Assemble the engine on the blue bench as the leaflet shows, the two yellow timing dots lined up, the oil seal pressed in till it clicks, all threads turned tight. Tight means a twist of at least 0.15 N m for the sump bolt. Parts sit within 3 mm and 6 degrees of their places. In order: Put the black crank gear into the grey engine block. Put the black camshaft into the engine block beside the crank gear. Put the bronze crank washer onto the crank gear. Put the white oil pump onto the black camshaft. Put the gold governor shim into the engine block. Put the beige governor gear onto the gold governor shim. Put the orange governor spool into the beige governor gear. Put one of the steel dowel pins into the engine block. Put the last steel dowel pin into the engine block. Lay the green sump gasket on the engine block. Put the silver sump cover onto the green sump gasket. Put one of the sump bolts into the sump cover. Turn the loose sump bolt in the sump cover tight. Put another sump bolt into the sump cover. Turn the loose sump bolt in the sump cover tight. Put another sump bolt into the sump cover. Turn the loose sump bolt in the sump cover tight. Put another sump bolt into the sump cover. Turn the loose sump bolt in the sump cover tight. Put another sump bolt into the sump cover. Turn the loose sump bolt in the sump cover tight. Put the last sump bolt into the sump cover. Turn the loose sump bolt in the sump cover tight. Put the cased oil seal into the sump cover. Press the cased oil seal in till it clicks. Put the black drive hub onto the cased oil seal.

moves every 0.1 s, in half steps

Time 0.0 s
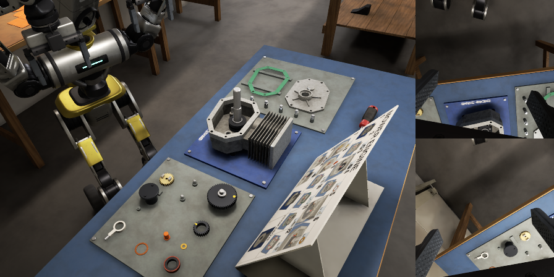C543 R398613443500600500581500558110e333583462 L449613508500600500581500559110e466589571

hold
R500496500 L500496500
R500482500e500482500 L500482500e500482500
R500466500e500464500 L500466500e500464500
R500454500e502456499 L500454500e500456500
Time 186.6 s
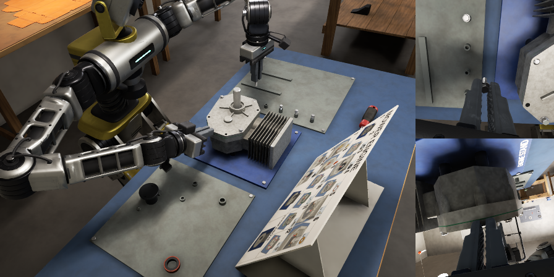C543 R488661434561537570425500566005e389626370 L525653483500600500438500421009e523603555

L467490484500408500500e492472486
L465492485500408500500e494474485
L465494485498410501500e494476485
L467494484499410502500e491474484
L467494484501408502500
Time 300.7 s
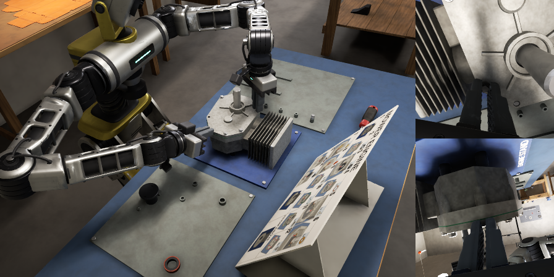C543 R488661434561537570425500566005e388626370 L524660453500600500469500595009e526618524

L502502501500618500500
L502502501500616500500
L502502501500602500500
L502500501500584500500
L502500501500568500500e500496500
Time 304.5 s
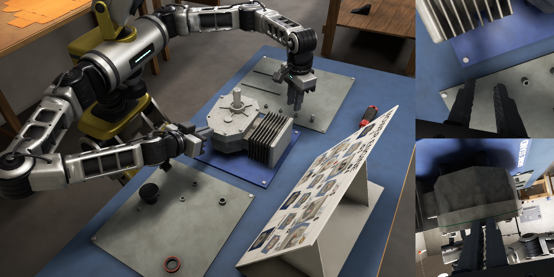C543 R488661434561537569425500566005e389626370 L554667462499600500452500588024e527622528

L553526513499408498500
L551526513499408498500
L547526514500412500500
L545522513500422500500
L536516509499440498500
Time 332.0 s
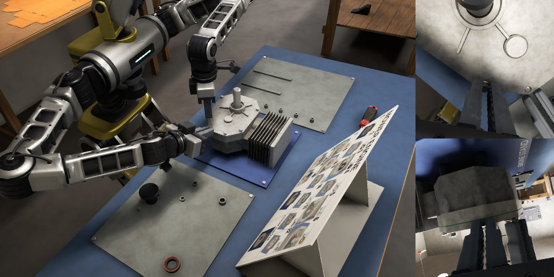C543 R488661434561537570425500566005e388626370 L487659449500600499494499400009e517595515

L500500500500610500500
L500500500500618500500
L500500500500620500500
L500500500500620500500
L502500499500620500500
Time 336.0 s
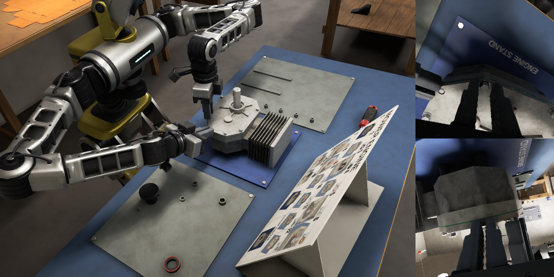C543 R488661434561537570425500566005e389626370 L487659449500600500514500599016e522613512

L500500500500380500500
L500500500498380501500
L500500500498380501500e497480505
L502500501500380500500
L502500501501380502500
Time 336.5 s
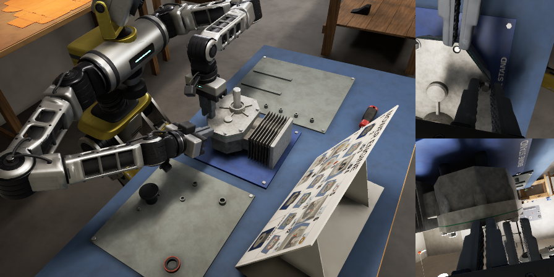C543 R488661434561537570425500566005e389626370 L487659449501600500417501555016e521608513

L500500500499380502500
L500500500500380500500e493472504
L500500500500380500500
L500500500500380500500
L501500502500380500500
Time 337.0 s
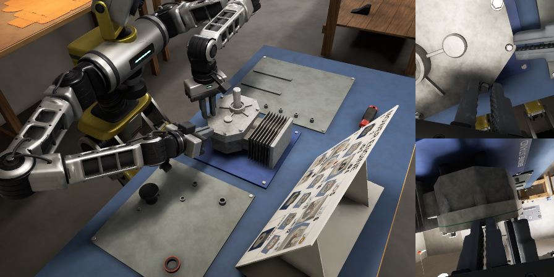C543 R488661434561537570425500566005e388626370 L487660449500600500414500449016e519602514

L501498502500380500500
L500500500498380501500
L502500499498380501500
L502500499501388502500
L501500502501430502500
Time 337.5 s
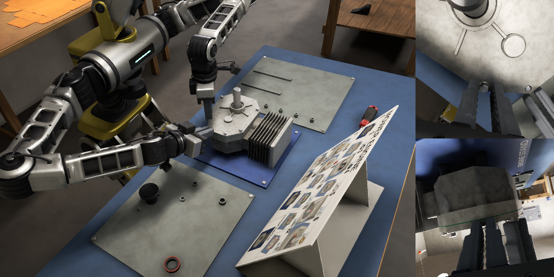C543 R488661434561537570425500566005e388626370 L487659449500600500507500400016e517596514

hold
hold
L500500500500500500500
hold
hold
L502500499500500500484
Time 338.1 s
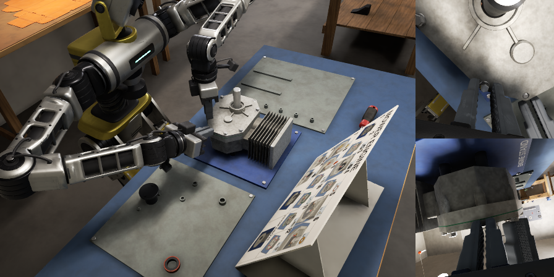C543 R488661434561537570425500566005e388626370 L487659449500600499518499402016e517595514

hold
hold
hold
L500500500500506500500
L500500500500532500500
L500500500500564500500
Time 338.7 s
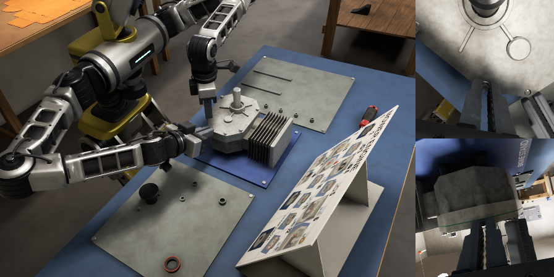C543 R488661434561537570425500566005e388626370 L487659449500600500502500400009e517596514

L500500500500592500500
L500500500500610500500e508518500
L500500500500616500500
L500500500500618500500
L502500499500620500500
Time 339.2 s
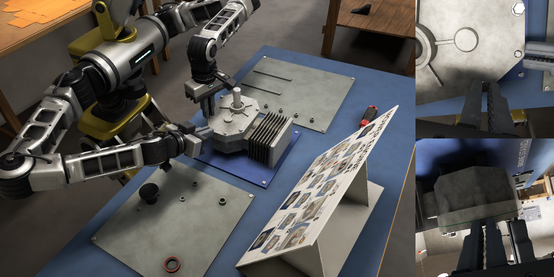C543 R488661434561537570425500566005e388626370 L487659449500600500415500448009e519601514

L502500499500620500500
L502500501500618500500
L502500501500618500500
L502500501500618500500
L502500501500618500500
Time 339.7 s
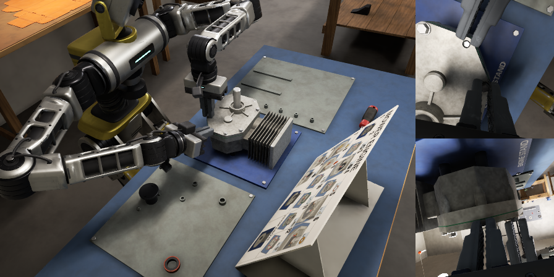C543 R488661434561537570425500566005e389626370 L487659449500600500415500553009e521608513

L502500501500618500500e501510498
L502500501499618498500
L502502499499618498500
L502502499500620500500
L504502499500620500500
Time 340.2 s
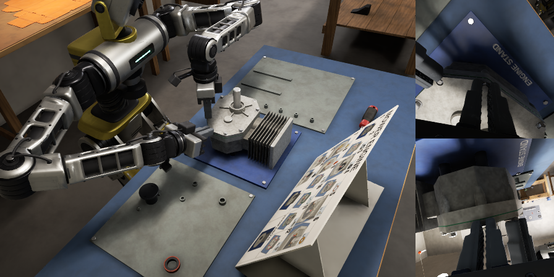C543 R488661434561537569425500566005e388626370 L487659449500600500511501599009e522612512

L504502499499618498500
L504502499499618498500
L502502499499616498500
L502502499499602498500
L502502499499584498500
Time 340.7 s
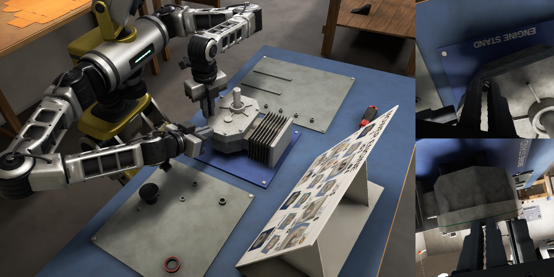C543 R488661434561537569425500566005e389626370 L487659449500600499590500544009e522616511

L502502499500568500500
L502502499500556500500
L502502499500548500500
L502502501499540498500
L502500501499536498500
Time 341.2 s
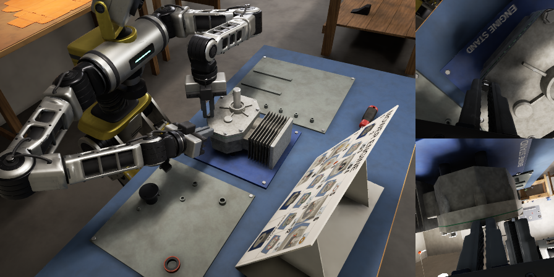C543 R488661434561537569425500566005e389626370 L487660449500600499600500499010e522618511

L502500501500534500500
L502500501500530500500
L502500501500528500500
L502500499500528500500
L502500499499526498500
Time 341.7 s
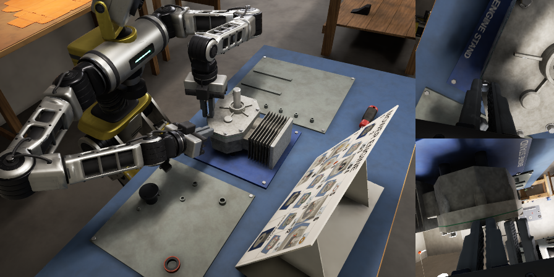C543 R488661434561537569425500566005e389626370 L487660449500600499596500470009e522619511

L502500499499516498500
hold
hold
L502500501500498500510
L502500501500498500507
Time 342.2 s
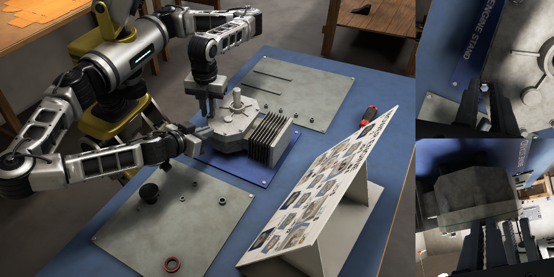C543 R488661434561537570425500566005e389626370 L487660449500600499594500466019e522619511

hold
hold
L500500500500494500500
L500502500500468500500
L500502500500440500500
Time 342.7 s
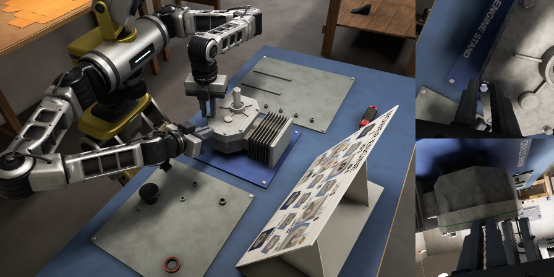C543 R488661434561537570425500566005e388626370 L487660449500600499598500482016e522619511

L500500500500430500500e498484501
L500500500500432500500
L501502502501434502500
L501502502499440502500
L502500499498462501500
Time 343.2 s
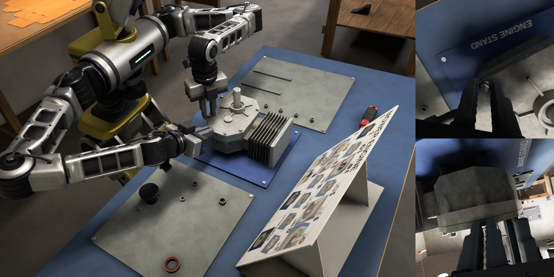C543 R488661434561537570425500566005e388626370 L487660449500600499591500541016e522616512

hold
L500500500
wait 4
L498502501
hold
L500500500
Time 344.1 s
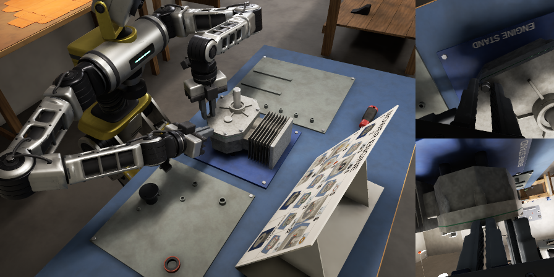C543 R488661434561537570425500566005e388626370 L487660449500600499590500543016e522616511

hold
hold
L501500502500500500484
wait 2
L500500500
L500500500500510500500
L500500500500528500500
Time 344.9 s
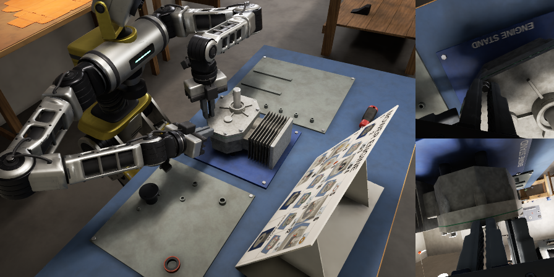C543 R488661434561537570425500566005e388626370 L487660449500600499592500540009e522616511

L500500500500540500500
L500500500500542500500
L500500500500538500500
L500500500500536500500
L500500500500534500500
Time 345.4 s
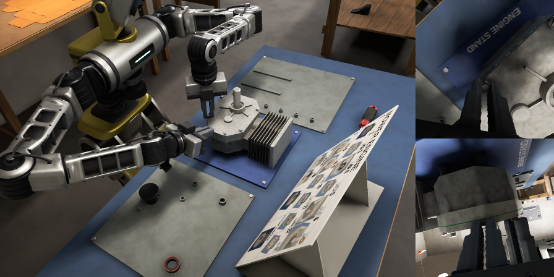C543 R488661434561537570425500566005e388626370 L487660449500600499600500507009e522617511

L500500500500532500500
L500500500500530500500
L500500500500530500500
L500500500500528500500
L500500500500528500500
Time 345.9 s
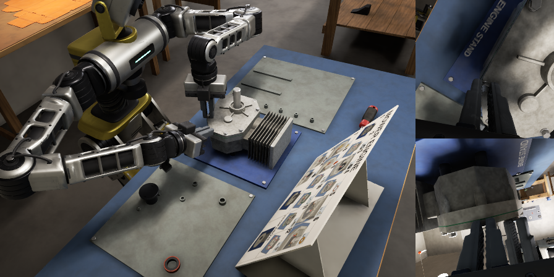C543 R488661434561537570425500566005e388626370 L487660449500600499598500480009e522618511

L501500502500524500500
hold
hold
hold
R490494492500500500540 L501500502500500500510
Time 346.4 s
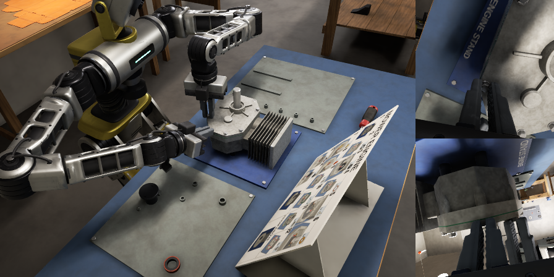C543 R488661434561537570425500566005e388626370 L487660449500600499595500470009e522619511

R475486476500500500540 L501500502500500500509
R458474451500498500529 L500500500
R447470433499498502500 L500498500
R445478419492496508500 L505484505500494500500
R449490410485492512500 L514470515500484500500
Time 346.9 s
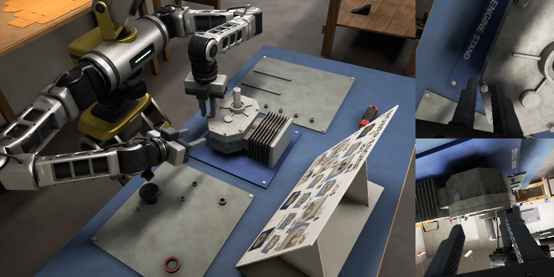C543 R477655420559541569424500565052e373626374 L487659449500600499596500471018e522618512

R459504408477488516500 L529470532500466500500
R466514412475486521500 L542478549502448499500e517480557
R476522419473486522500 L556484564502432499500e518464584
R481526422472486520500 L564484576500422500500e516470599
R485528427470484520500 L567482581500416500500e511482603
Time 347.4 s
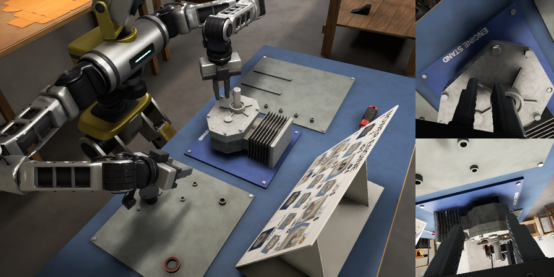C543 R468659397542565563417500555052e374624374 L500652464501600499597500523018e526611530

R487528429470484518500 L567484581500414500500
R490530432470486518500 L569484581500414500500
R493530434469486517500 L569484581502414501500
R493530434469486517500 L570484583502416501500
R493530434469486515500e534482495 L569484581500416500500
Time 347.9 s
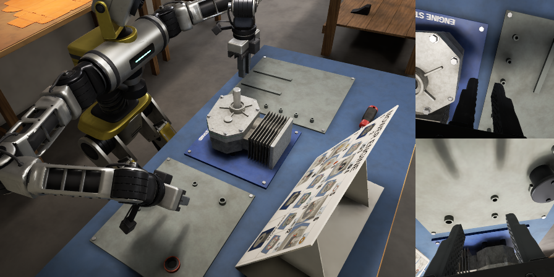C543 R465667378522585547410500543052e384622371 L518648486500600500551500586018e525611556

R495530435469486515500e532484496 L569482581500414500500e477498578
R495526435468486513500 L567482581502414499500
R495530435468486513500 L561484575502422499500
R495530433466488511500 L554488564500432500500
R495528433466488511500 L542492547500450500500
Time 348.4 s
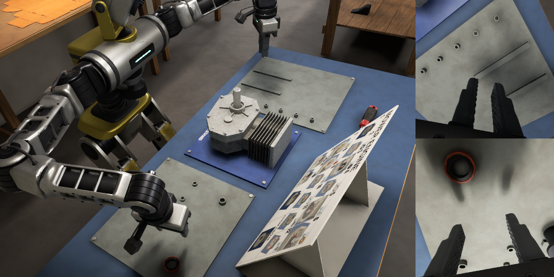C543 R464675360507597521405500531052e391620370 L536644507500600500478500598018e519612573

R495526435468486511500 L527494532502468499500
R498522445473488507500 L514496515502484499500
R499516459481492505500
R500508477488496503500 L500500500
hold
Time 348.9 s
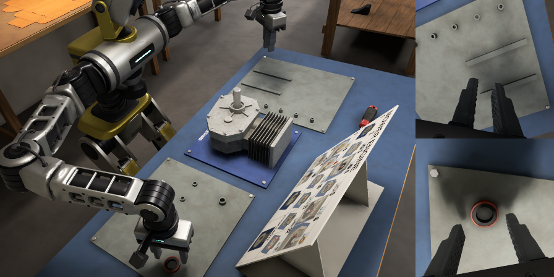C543 R463680348499600500403499522052e395620370 L539643511500600500463500593018e518612575

hold
hold
R497512497499500498500
R495526495
R495528497
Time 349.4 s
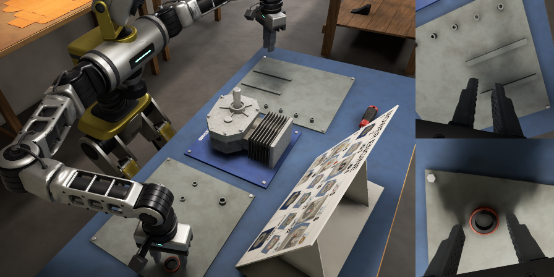C543 R463683347500600500403500522052e395621370 L539643511500600500463500593018e518612575

R499520498
R500512500
hold
hold
R500500500500502500500
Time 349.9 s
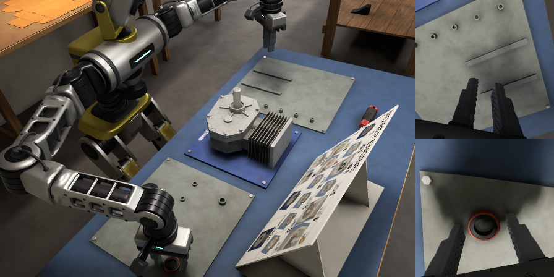C543 R462685347500600500403500523052e395621370 L539643511500600500463500593018e518612575

hold
hold
R500498500500500500460
R500498500500500500460
R500500500499500498460
R500500500500500500490
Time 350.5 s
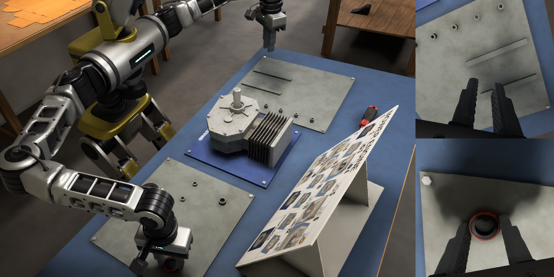C543 R462685347500600500403500523036e394621370 L539643511500600500463500593018e518612575

R500500500500500500490
R500500500500500500490
R500498500
R501480502
R505460509
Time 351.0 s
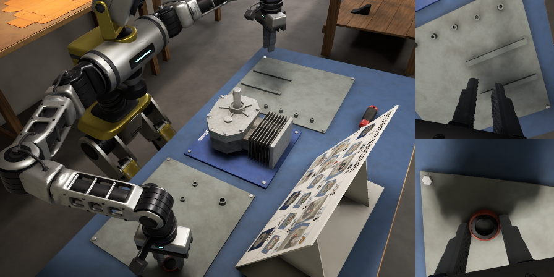C543 R463684347500600500403500523036e394621370 L539643511500600500463500593018e518612575

R514444527
R521436548e509474502
R531440568
R534450582
R538462589
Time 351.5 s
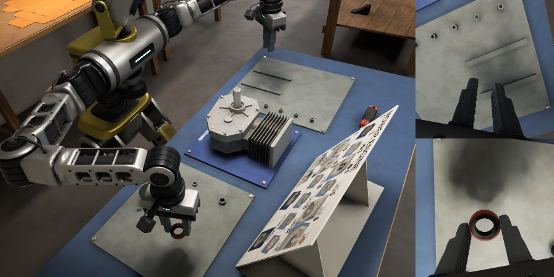C543 R469668361500600499403500523036e397616370 L539643511500600500463500593018e518612575

R540466595
R540468597
R542468596e548470510
R542468594
R540468595
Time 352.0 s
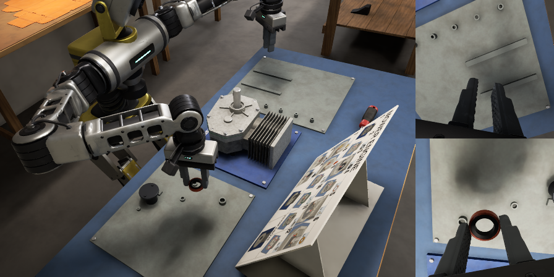C543 R480659387500600499403500523036e410609372 L539643511500600500463500593018e518613575

R540468595
R542468596
R542468596
R542468594
R540468595e568466544
